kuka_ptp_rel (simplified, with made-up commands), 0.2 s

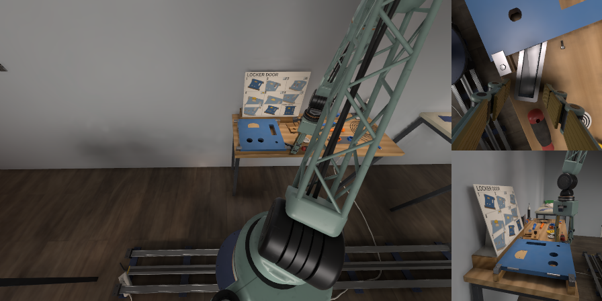R joints 55 44 121 -1 15 -89, 400 -531 35, 0 0 -100, 56 -83 0, 66. Torso joints 149. Base. Camera 47 174 774, 56 -30 -77, -47 -88 0

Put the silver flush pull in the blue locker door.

PTP_REL {A1 0.00, A2 -0.01, A3 -0.01, A4 0.00, A5 0.05, A6 -0.01}
GRIP(25.8)
